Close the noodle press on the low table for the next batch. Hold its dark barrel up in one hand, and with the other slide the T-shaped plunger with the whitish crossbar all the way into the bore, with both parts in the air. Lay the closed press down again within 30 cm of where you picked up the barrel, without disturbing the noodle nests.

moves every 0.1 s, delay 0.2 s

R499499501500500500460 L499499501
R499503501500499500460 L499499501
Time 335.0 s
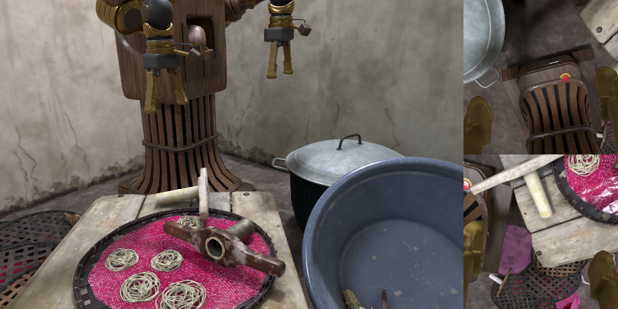C520 R457539454500600500446500416100e441410470 L533527497500600500446500416100e548450569

R500509501500496499460
R501522501499492498461
R503535501499487497500
R504546501499482496500
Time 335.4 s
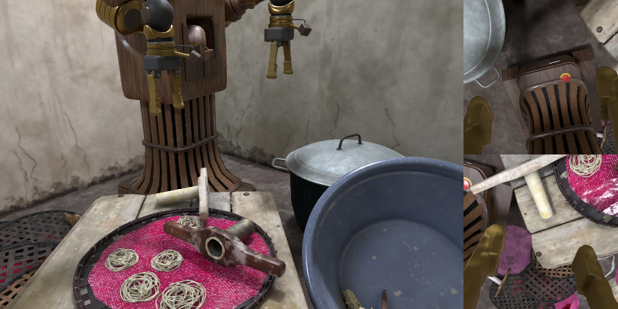C520 R457541454500600500448501415057e441411469 L533527497500600500446500416100e548450569

R505551502499480496500
R505554502498479495500
R505555502498479495500
R505555502498479495500
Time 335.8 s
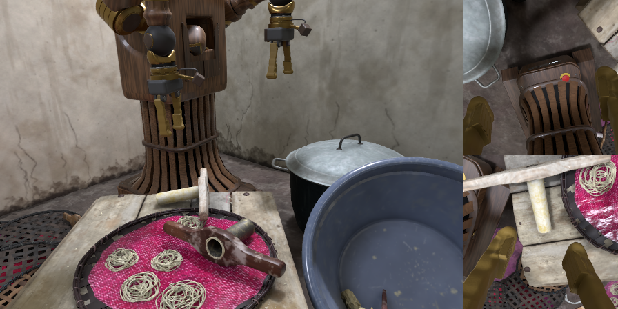C520 R459556454504600500466501406048e451422459 L533527497500600500446500416100e548450569

R506555502498479495500
R506552502498480495500
R505548502499481496500
R504538502499485497500
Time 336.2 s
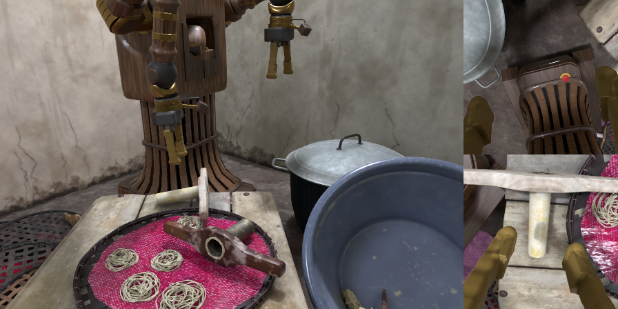C520 R461575455510600500490501401048e462442450 L533527497500600500446500416100e548450569

R503527502499490498500
R502516501
R500508501
hold
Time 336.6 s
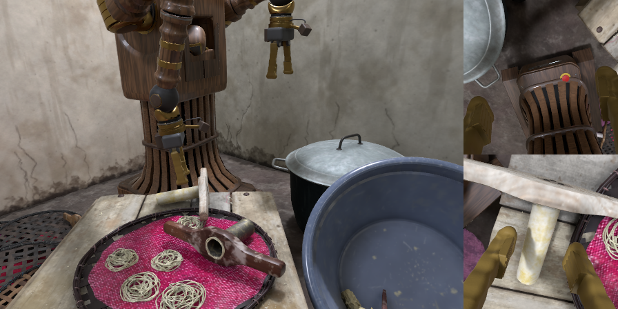C520 R463587455513599501507500400048e468458448 L533527497500600500446500416100e548450569

hold
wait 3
R499498501
hold
hold
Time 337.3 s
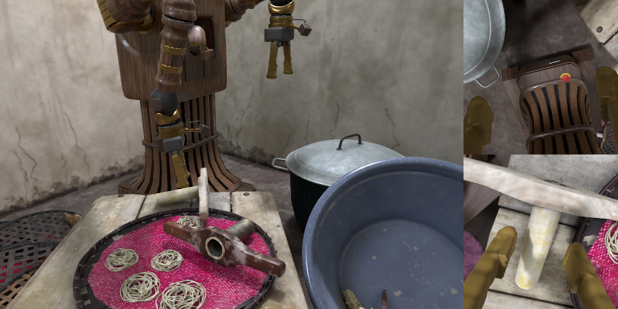C520 R463589455513599501507500400048e469460448 L533527497500600500446500416100e548450569

hold
R499501501
R500507501
R501515501
R503524500
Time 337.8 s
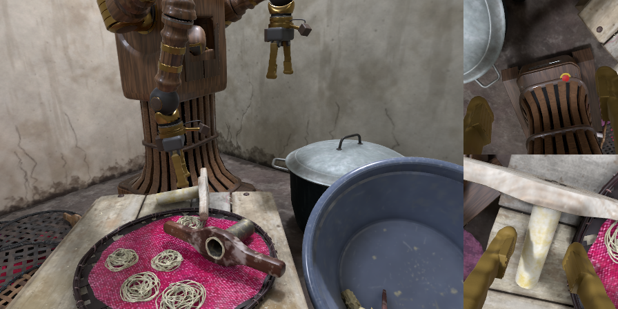C520 R463588455513599501507500400048e469460448 L533527497500600500446500416100e548450569

R504529500
R503528501
R502522501
R501515501
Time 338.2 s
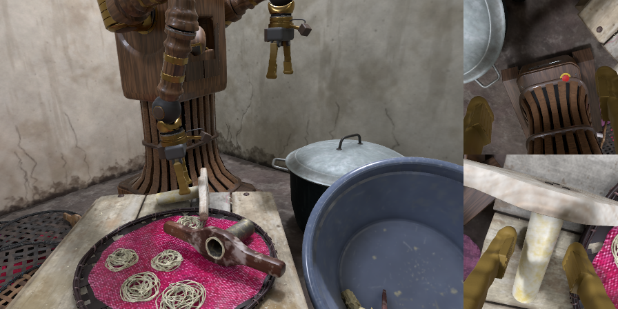C520 R464595455513599501507500400048e471467447 L533527497500600500446500416100e548450569

R501509501
hold
R500502501
hold
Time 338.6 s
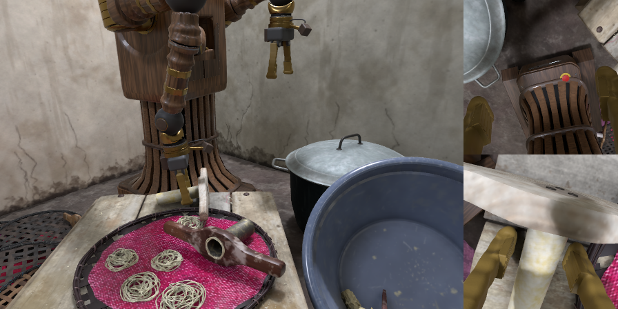C520 R465602455513599501507500400048e472473447 L533527497500600500446500416100e548450569

hold
hold
R499499501500500499460
R499499501500500499460
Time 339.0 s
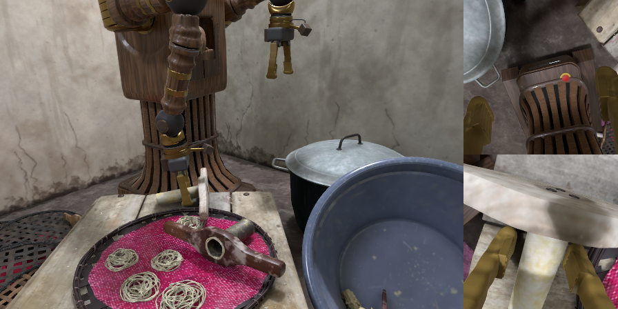C520 R465602455513599501507500400048e472474447 L533527497500600500446500416100e548450569

R499499501500500500460
R499499500500500500466
hold
hold
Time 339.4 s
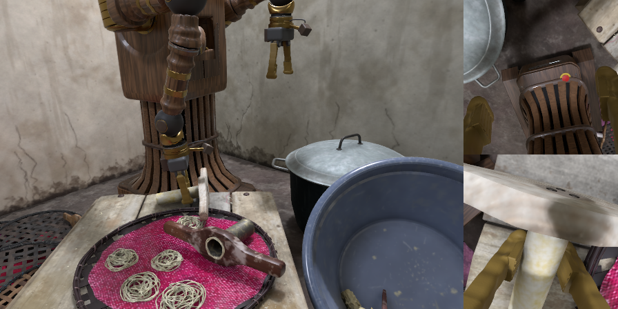C520 R465602455514599501507500400026e472474447 L533527497500600500446500416100e548450569

L499500500500500500488
R500496501 L497500499498500501500
R500492501 L494502496496499502500
R501484501 L490503491491498505500
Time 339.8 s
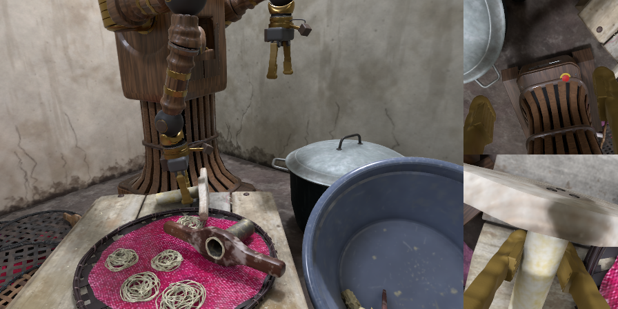C520 R465602455514599501507500400026e472474447 L533527497500600500446500416089e548450569

R502476500500498499500 L486506486488498508500
R505467500502492497500 L484507483485498509500
R508461500504485496500 L483508482483497510500
R512459499505481494500 L482508481483497511500
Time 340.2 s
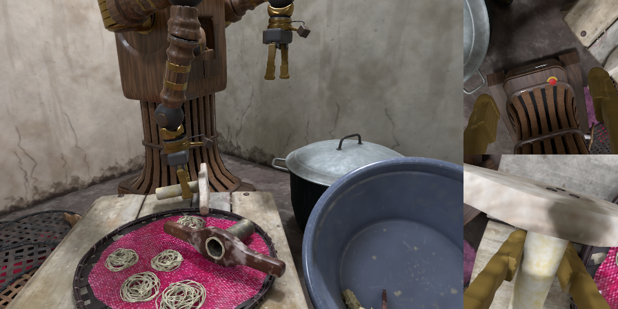C520 R465597455514599501508500400026e471470447 L530528494494599490448488416088e549452571

R515459498505478494500 L482508480482497511500
R519461497505478493500 L483508480483497511500
R521462497505477493500 L483508480482497511500
R524464496505477493500 L483508480482497510500
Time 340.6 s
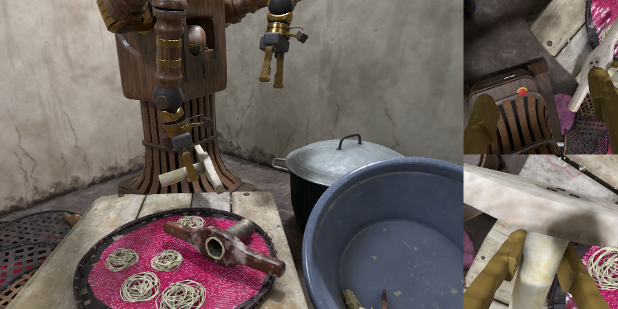C520 R470584454518598510530504405026e462456444 L525532487483594470453466418088e553457574

R526466495505477493500 L483508480482497510500
R529468494505478493500 L483508480483497510500
R530469493505478493500 L484508480483497511500
R531470493505478493500 L484508481483497511500
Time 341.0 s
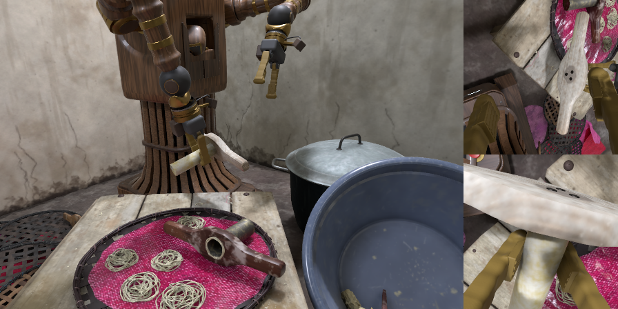C520 R478572453521595522555507417026e441448436 L520534479475583451461445426088e555464575

R531471493505478493500 L483508481483497511500
R532474493506478493500 L482508482483497511500
R533476493506478494500 L482508482483498511500
R532479494505480494500 L483508484484498510500
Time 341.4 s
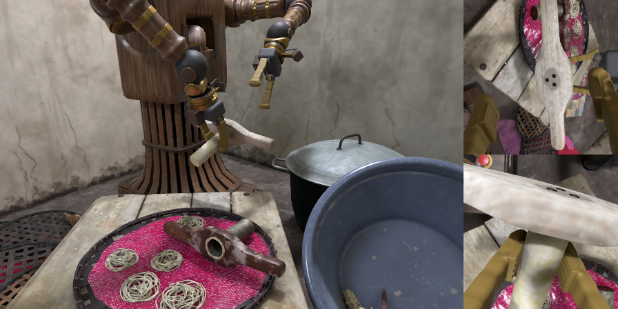C520 R489563451521592533575507434026e424456430 L515537472467569435471427438088e556473576

R529482495504482494500 L484507487486498509500
R522486497503486495500 L486506490490498506500
R515491498502490497500 L488505493493499504500
R508494500501495498500 L490502497
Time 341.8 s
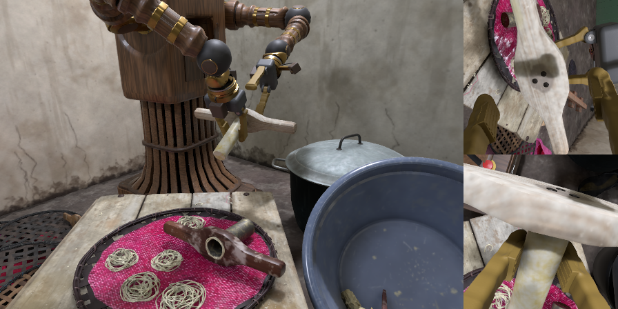C520 R500556448518589543588505453026e426462429 L511540466462552424481415451088e556485575

hold
hold
hold
hold
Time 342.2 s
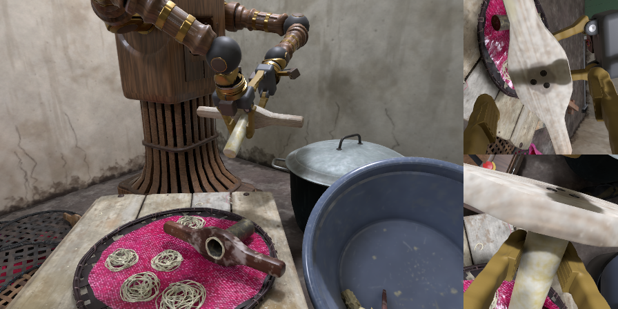C520 R503555448517588545591504459026e429463429 L510541463461547421483412455088e555491575

hold
hold
L492499504
L492498505
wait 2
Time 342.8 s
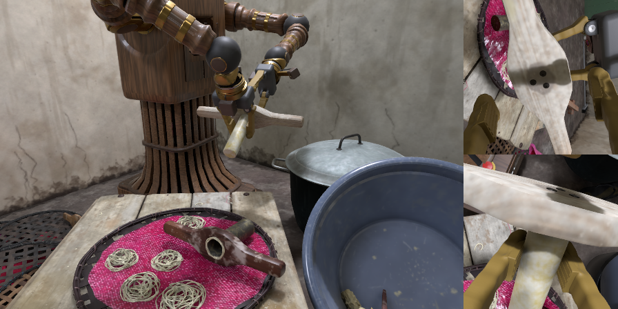C520 R503555448517588545591504459026e429463429 L510541463461548421483412455088e555491575

L493500504
hold
hold
L490503498500499500500
L487506492
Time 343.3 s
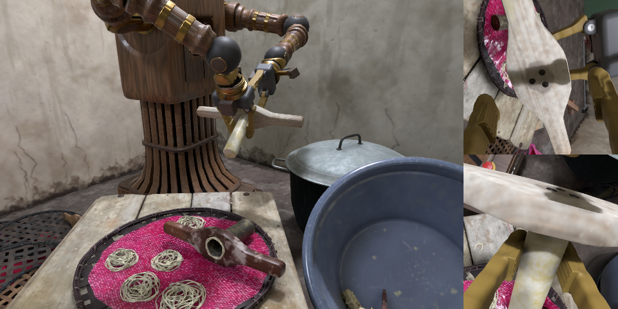C520 R503555448517588545591504459026e429463429 L510541463461548421483412455088e555491575

L483511485
L483513481500499500500
L483513482
L485511486
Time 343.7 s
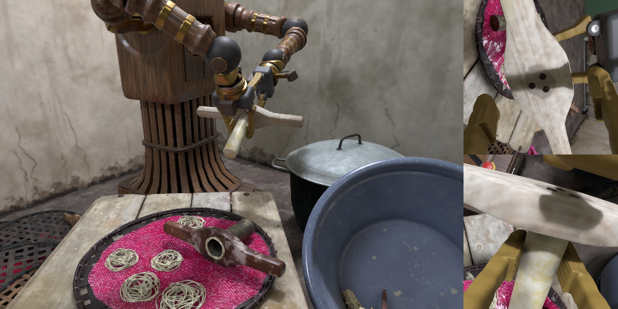C520 R503555448517588545591504459026e429463429 L508543460462547421484412455088e553494572

L488506492
L490503497e493498489
L492501501e496498494
L493500503
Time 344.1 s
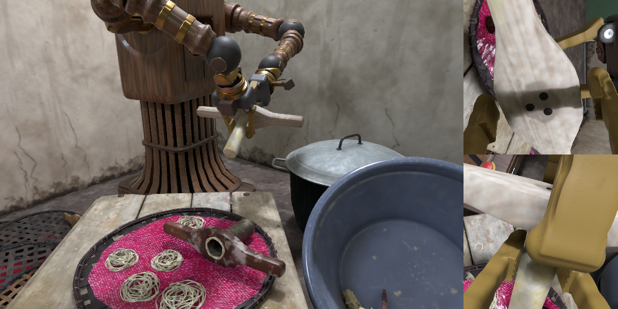C520 R503555448517588545591504459026e429463429 L505547454462548421484412455088e549496566

hold
hold
hold
L493499505500500500460
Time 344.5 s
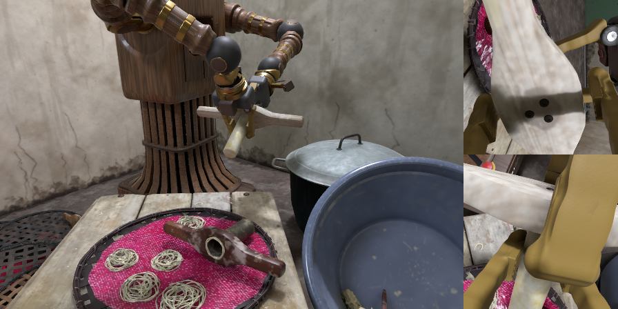C520 R503555448517588545591504459026e429463429 L505548452463548420484412455088e548497565

L493499505500500500460
L493499505500500500460
L493498505500500500460
L493498506500500500490
L493498506500500500490
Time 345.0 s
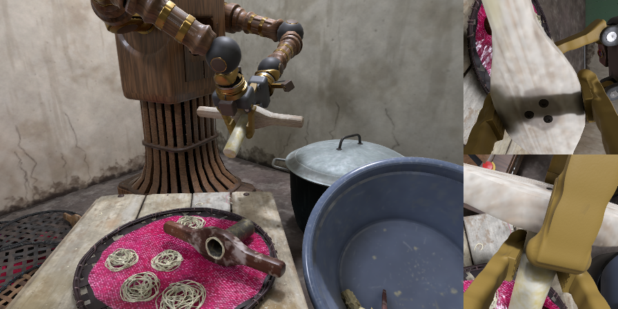C520 R503555448517588545591504459026e429463429 L505548452463547420484412455068e548497565

L493499505500500500490
L493499505
hold
hold
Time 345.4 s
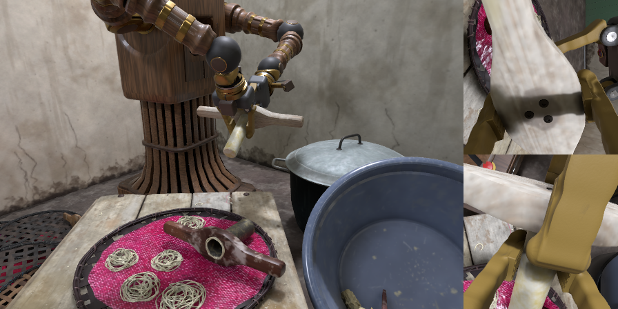C520 R503555448517588545591504459026e429463429 L505548452463547420484412455068e548497565

hold
hold
R499499500500500500524
hold
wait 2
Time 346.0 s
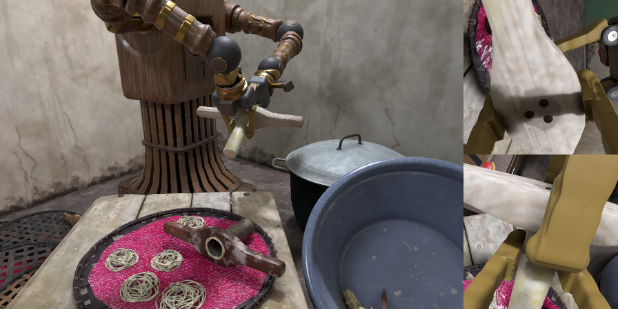C520 R503555448517588545591504459035e429463429 L505548452463548420484412455068e548497565

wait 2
R498496499
R496491496
R494482487
R490474475498501501500
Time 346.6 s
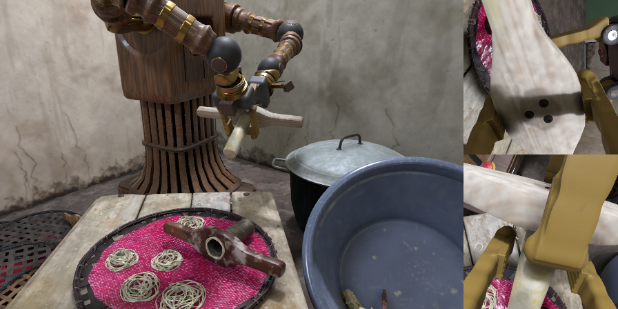C520 R503555448517588545591504459050e429463429 L505548452463548420484412455068e548497565

R487475462495501503500
R485485451491503505500
R485500445487504507500 L495498508
R486515444485504508500 L498496512498499500500
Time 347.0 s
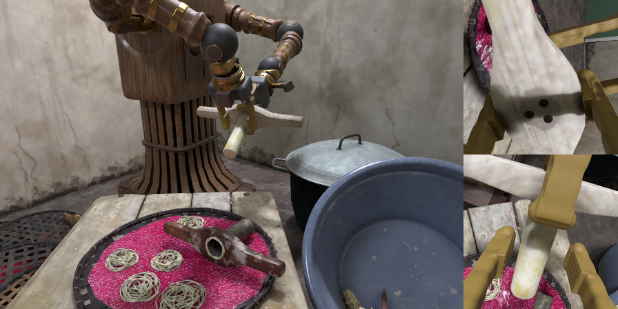C520 R501548441516589543591504459050e425461429 L505548452463548420484412455068e548497565

R487527447483504509500 L503494522497497500500
R488536451483504509500 L509491532495494501500
R489542455483505509500 L514489541493492502500
R490546457483505509500 L517486547492491503500
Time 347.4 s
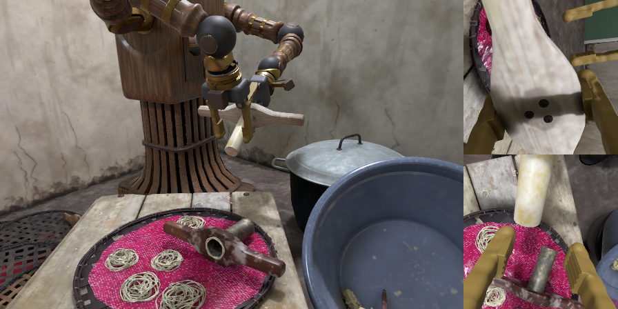C520 R497551422511595529589504454050e427459429 L506547455464547419485412456068e549501569

R491549461483505509500 L518486549491490504500
R491552465482504509500e543538506 L518485550492490504500e499533563
R492551471483504508500 L517487548492491503500
R493549477484504507500 L516488544493492503500
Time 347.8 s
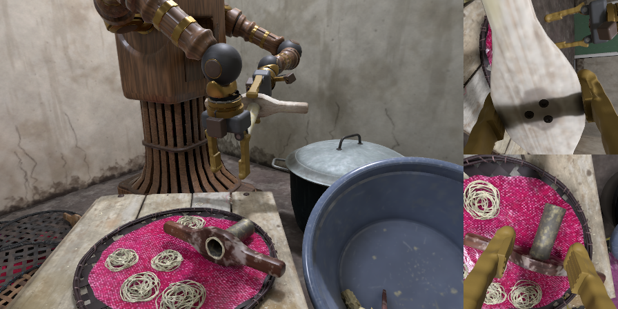C520 R495566407502599510586504448050e438464430 L512543469472539412491408462068e552515589

R494541484487503506500 L512490537494493502500
R495530491491502504500 L508492527495495502500
R497518497 L504495516
R498509499 L501497508
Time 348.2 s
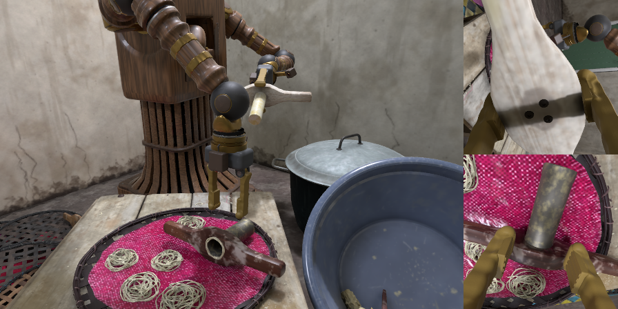C520 R493582397493600493583502444050e448474432 L518539484480531407498405469068e549524609

hold
hold
hold
R498498502
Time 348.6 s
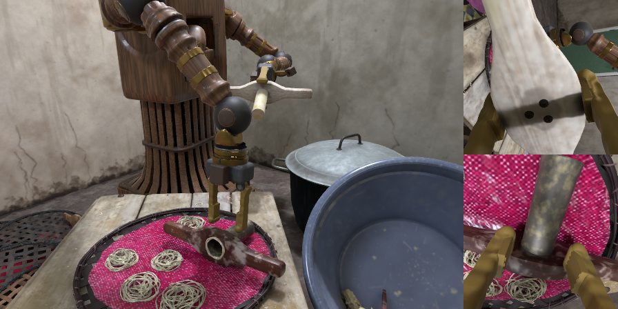C520 R493588396492599489582501443050e451478434 L519538488482528406499404472068e548525614

hold
hold
R498505501
R497513500
R496522499499500500500
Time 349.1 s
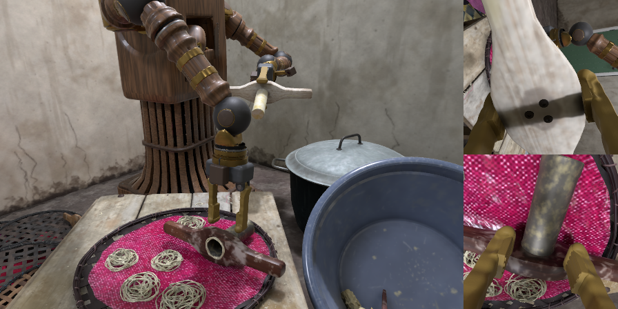C520 R493588396492599489582500443050e451478434 L519538489482528406499404472068e548525614

R495527497
R495525497
R495520497
R496512498 L498499501499500500500
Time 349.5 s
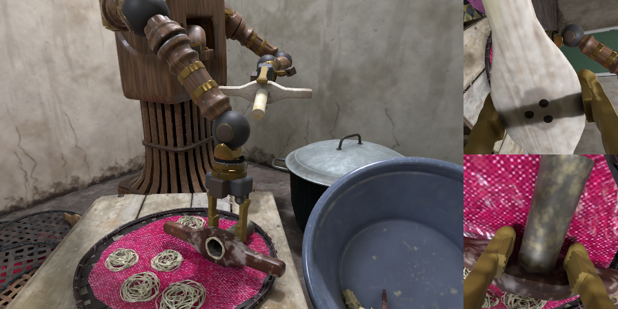C520 R492595395491599488582500443050e452484434 L519538489482528406499404471068e548525614

R496507500
R497503501
hold
hold
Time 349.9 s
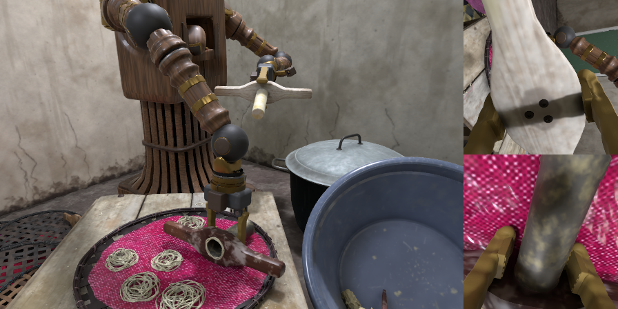C520 R491600394492599488582500443050e453490436 L519538489482528406499404472068e548526614

hold
R498498502500500500490
R498498502500500500490
R498497502500500500460
R498497502499500500460
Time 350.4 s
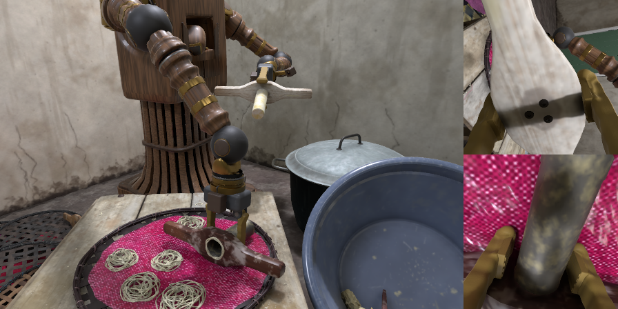C520 R491601394492599488582500443050e453491436 L519538489482528406499404472068e547526614

R498497502499500500490
R498497502499499500460
hold
hold
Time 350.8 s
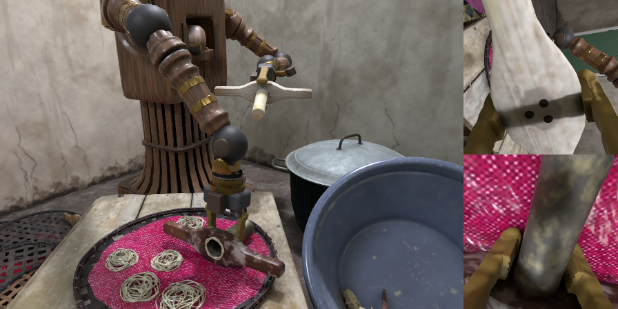C520 R491601394492599488582500443040e453491436 L519538489482528406499404472068e547526614

hold
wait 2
R499495501500500499500
R499491501
R500483502500501499500
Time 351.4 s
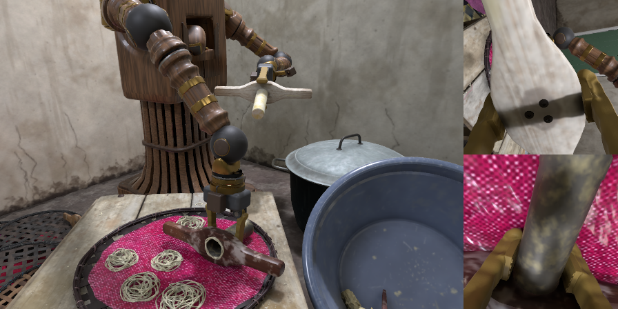C520 R491601394492599488583500444035e453491436 L519538489482528406499404472068e547526614

R500474503500503500500
R500470504500510501500
R500470505500517502500
R500472506500522502500
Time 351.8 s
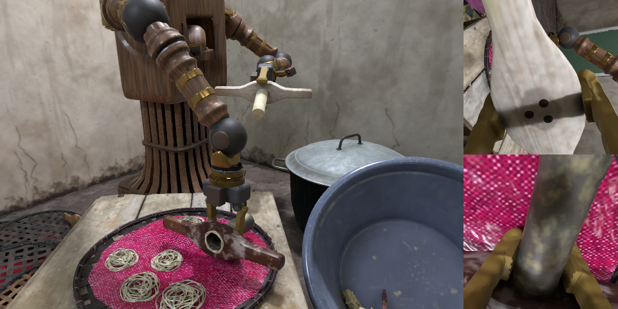C520 R491596394493599489582499442035e452487435 L519538488482528406499404472068e547526614

R501473507500524502500
R501474508500525502500
R501475509500525502500
R502475510500525502500e508498504
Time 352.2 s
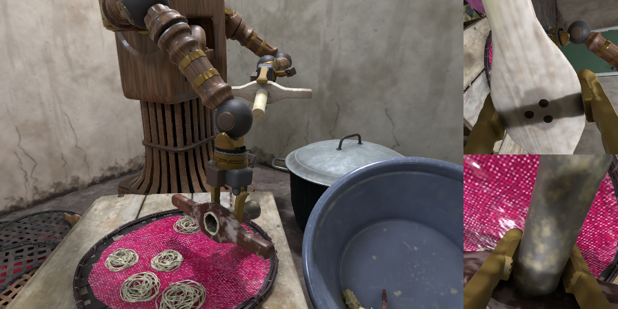C520 R492588396488599491565501424035e453479434 L519538488482528406499404472068e547526614

R502475512500524502500
R503477513500524502500
R503477513500525502500
R504478515500525502500
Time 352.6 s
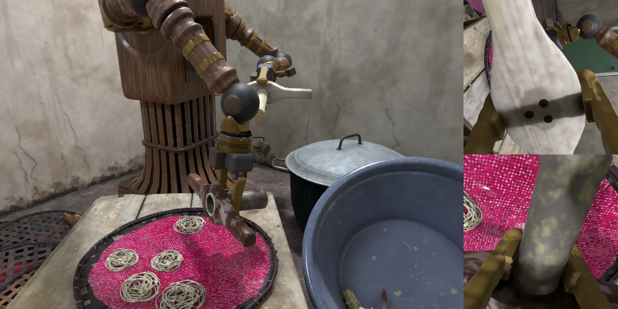C520 R493580399484599496540502408035e454474435 L519538488482528406499404472068e547526614

R504479516500525502500
R505480517500524502500
R505481517500524503500
R506482518500524502500
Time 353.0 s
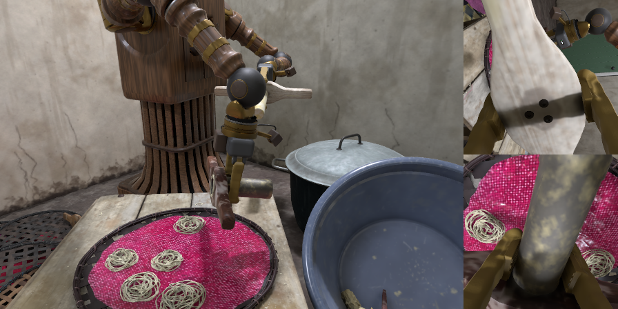C520 R494574403482598501512503401035e455469436 L519538489482528406499404472068e548526614

R506482519500525502500
R506483519500525502500
R506485520501525502500
R507486520500524502500
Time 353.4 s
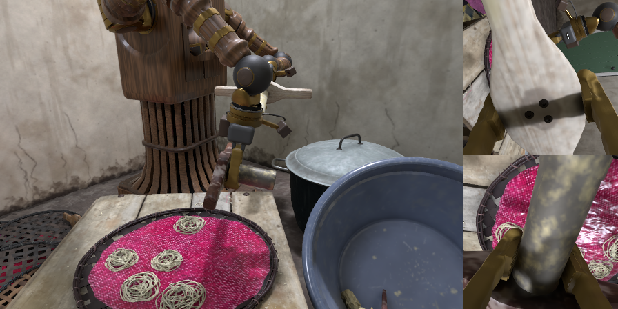C520 R496568409480598506483503402035e457464438 L519538489482528406499404472068e548526614

R506487521500524502500
R507487521500524502500
R507487522501525502500e508503504
R508488522501525502500
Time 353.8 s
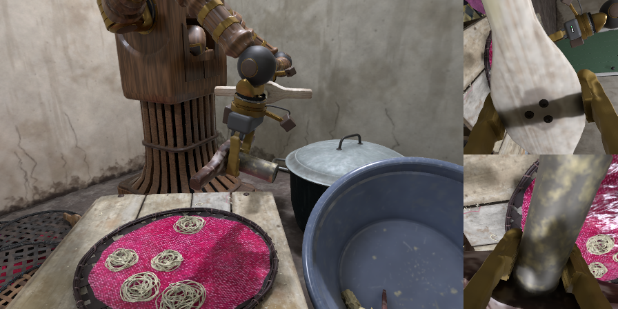C520 R499564415481597512455502411035e458460440 L519538489482528406499404472068e548526614

R508489522501524502500
R507490522500524502500
R508491522500524502500
R508491523500525501500
